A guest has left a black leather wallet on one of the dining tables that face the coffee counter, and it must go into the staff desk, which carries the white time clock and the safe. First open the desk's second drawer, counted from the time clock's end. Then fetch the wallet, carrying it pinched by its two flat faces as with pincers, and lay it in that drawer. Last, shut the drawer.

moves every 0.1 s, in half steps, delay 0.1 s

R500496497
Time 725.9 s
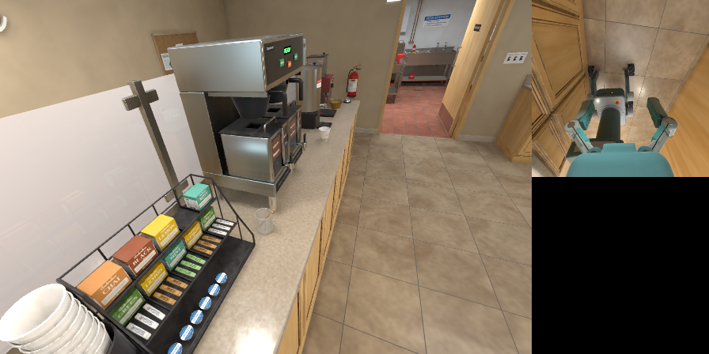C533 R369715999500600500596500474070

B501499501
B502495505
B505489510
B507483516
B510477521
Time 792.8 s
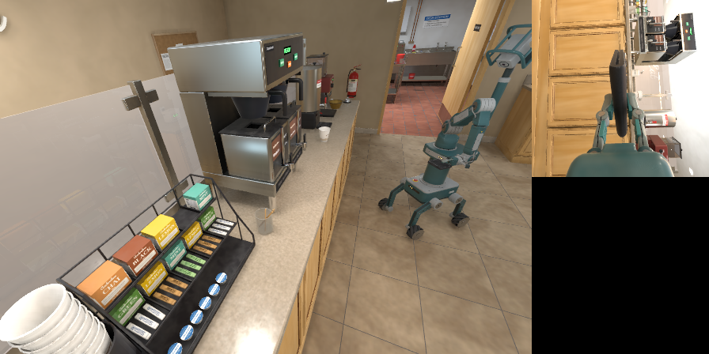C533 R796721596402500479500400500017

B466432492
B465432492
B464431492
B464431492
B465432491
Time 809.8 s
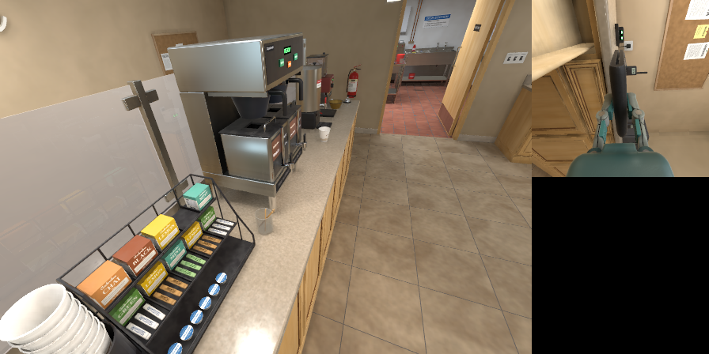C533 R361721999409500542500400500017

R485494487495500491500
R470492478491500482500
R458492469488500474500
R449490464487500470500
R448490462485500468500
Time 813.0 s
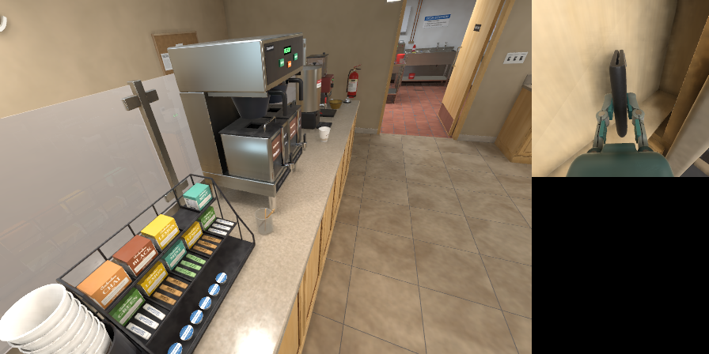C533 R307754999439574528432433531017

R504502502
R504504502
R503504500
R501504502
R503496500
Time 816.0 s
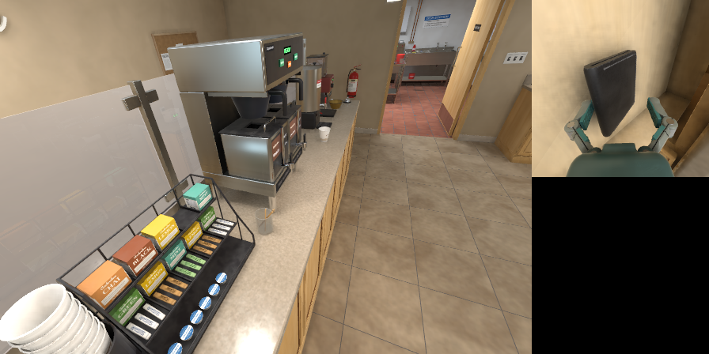C533 R309761999439574528432433531070

R527498489
R530486487
R533472487
R535450486
R535428486
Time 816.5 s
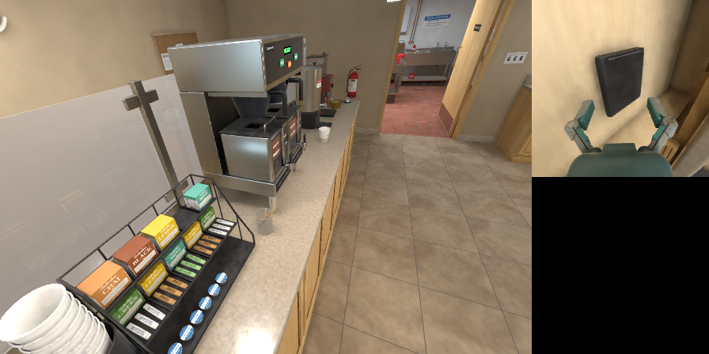C533 R317756999439574528432433531070

R536414485
R542410482
R545406480
R545406480
R538420483
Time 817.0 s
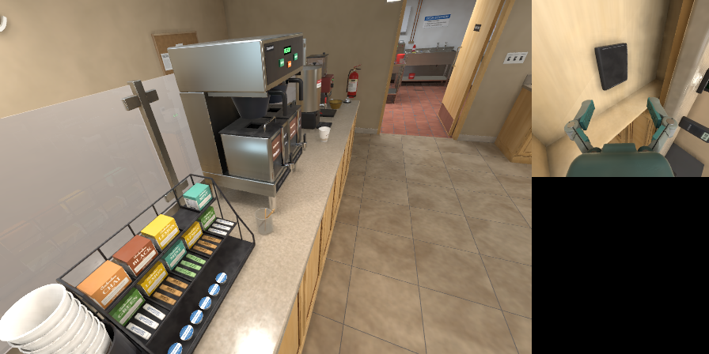C533 R328733999439574528432433531070

R529442488
R518468494
R507488499
hold
hold
R516496495501500502460
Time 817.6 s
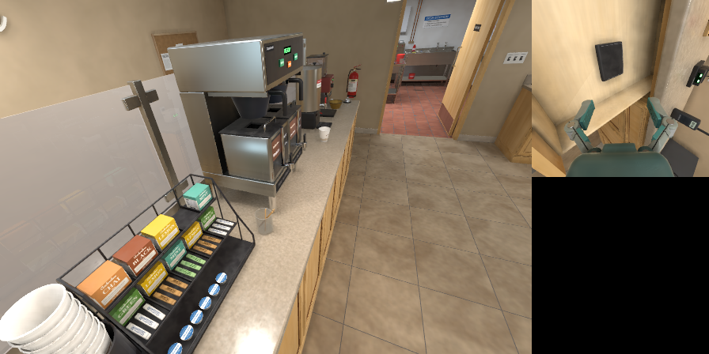C533 R332726999439574528432433531070

R533496487501500502460
R558496473501500504460
R580498463503500508460
R595498456505500509460
R600498455503502508469
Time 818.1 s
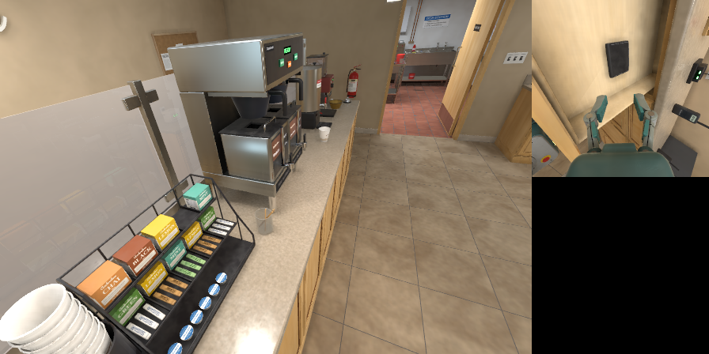C533 R345726999436571529435430529019

R594506458502502506500
R586516461502500506500
R568542470502500503500
R548564480501500502500
R525576490
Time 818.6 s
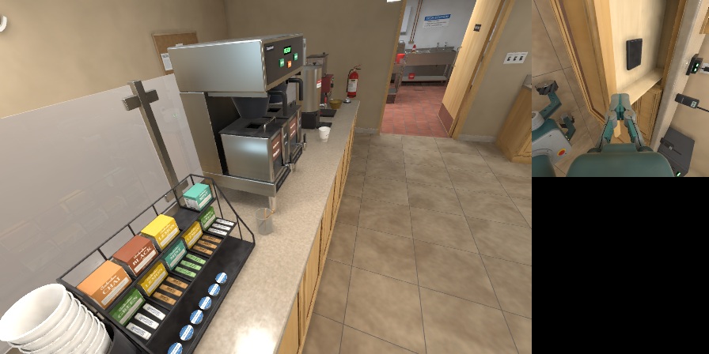C533 R367732999433567531439426528000

R509578498
R492570506
R481558512
R469540516
R459522522
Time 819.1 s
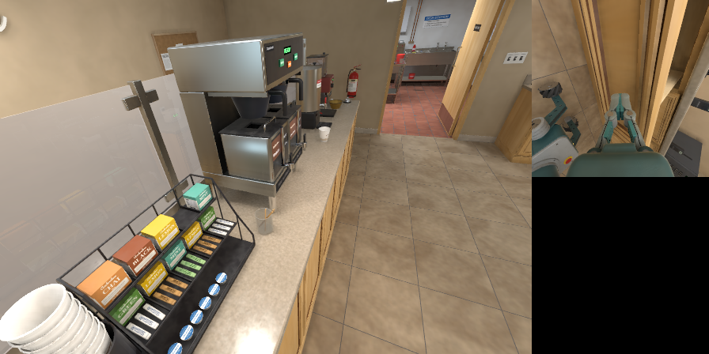C533 R366752999433567531439426528000

R444508529
R428502538
R419500543
R415500543
R413498545
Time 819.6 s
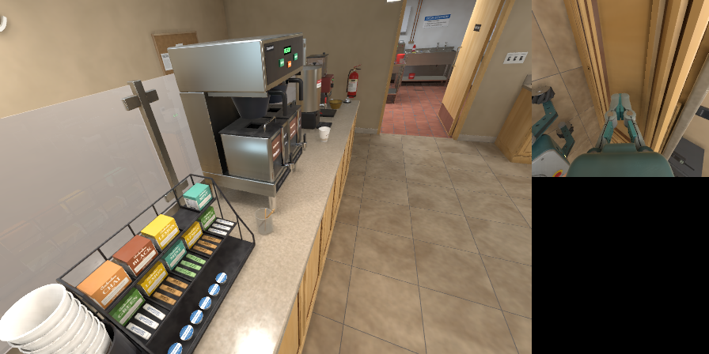C533 R349754999433567531439426528000

R413498545
R412496543
R414498542
R415496543
R416496542
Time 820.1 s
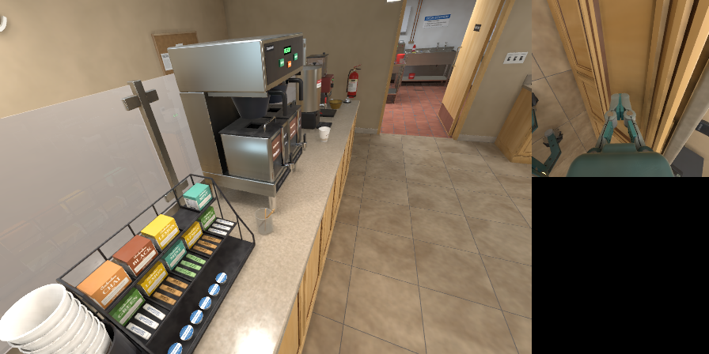C533 R325754999433567531439426528000

R416498542
R418498541
R429496535
R438496531
R448496528
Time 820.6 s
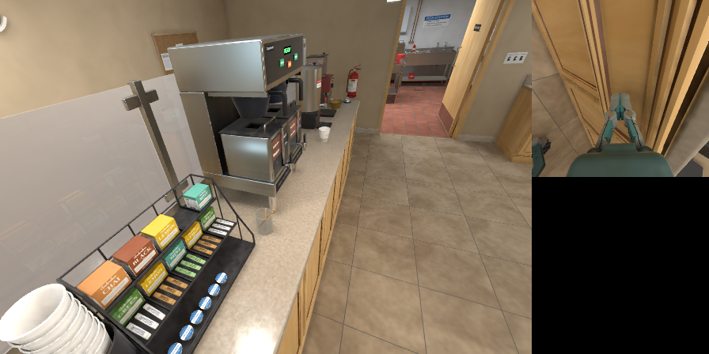C533 R303755999433567531439426528000

R457496523
R469496516
R480496510
R492496506
hold
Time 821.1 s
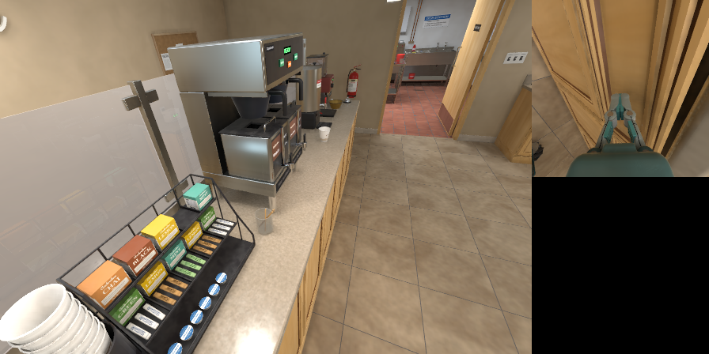C533 R294755999433567531439426528000

hold
R501496502
R498496501
R495496504
R495496504
R497496502
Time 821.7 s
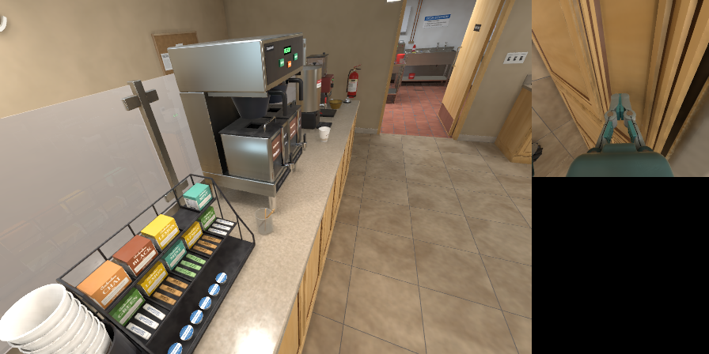C533 R293755999433567531439426528000

R497496502
R495496504
R495496504
R495496504
R503496500
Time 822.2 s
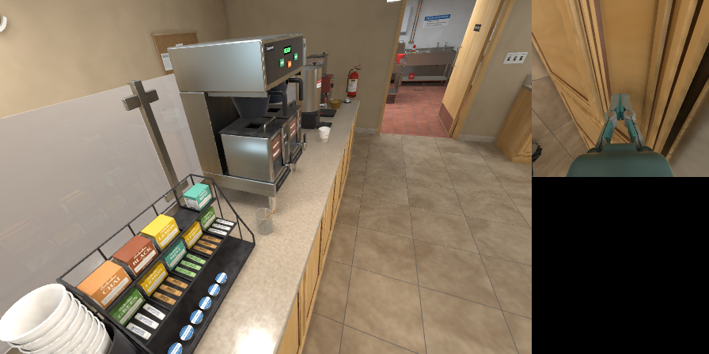C533 R292755999433567531439426528000

hold
hold
hold
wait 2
R522490493500500500540
R542482482500500500540
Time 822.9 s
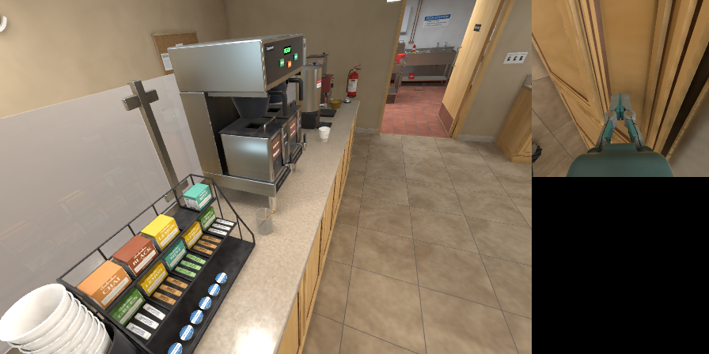C533 R293754999433567531439426528000

R564474471500500500540
R575472467500500500540
R580470463500500500540
R579472464500500500525
R568476470
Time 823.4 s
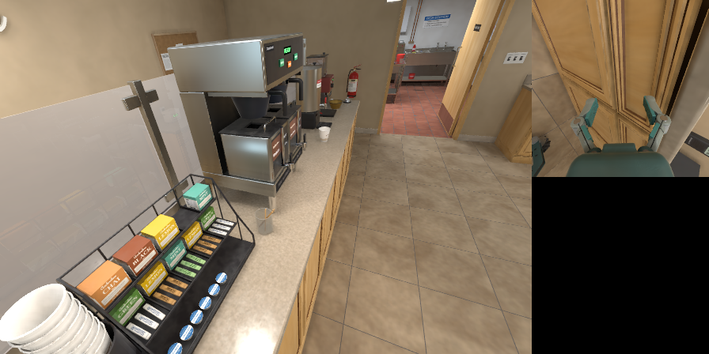C533 R312748999432567531439426528070

R551482478
R530488489
R513494497
hold
hold
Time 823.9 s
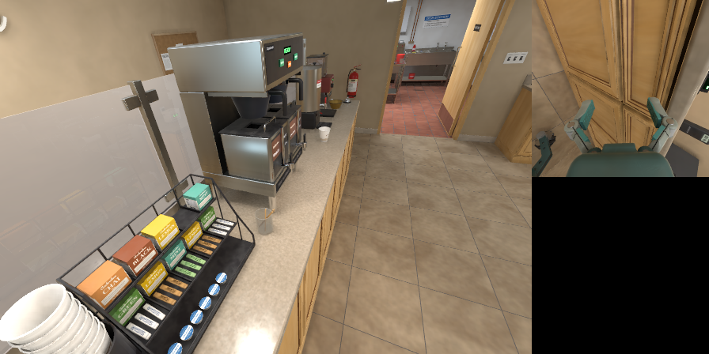C533 R319746999432567531439426528070

hold
hold
hold
hold
hold
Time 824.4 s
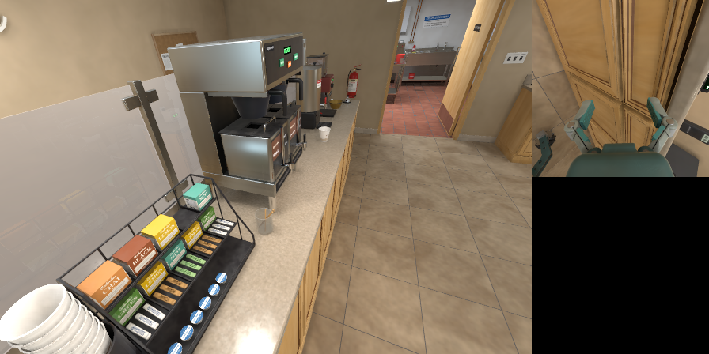C533 R319746999433567531439426528070

hold
hold
hold
hold
hold
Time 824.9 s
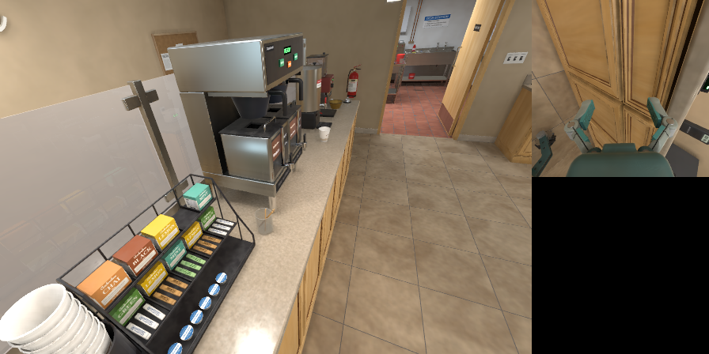C533 R319746999433567531439426528070

done
